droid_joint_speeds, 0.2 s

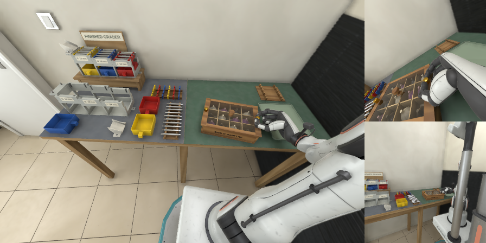R joints 50 14 130 67 78 -88, 537 -138 73, 37 83 -41, 91 -41 -1, 2, tips 26 50 154, 27 85 156, 9 61 96, -14 58 86, -30 57 78. Torso joints 373. Base. Camera 16 167 614, 63 10 -77, 16 -99 0

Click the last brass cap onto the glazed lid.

[0.00, 0.00, 0.00, 0.01, 0.00, -0.02, 1.00, 0.000, 0.000, 0.000, 0.000, 0.000, 0.000, 0.000, 0.000, -0.009, 0.000, 0.002, -0.007, -0.002, 0.003, -0.006, 0.000, 0.000, 0.000, 0.00]
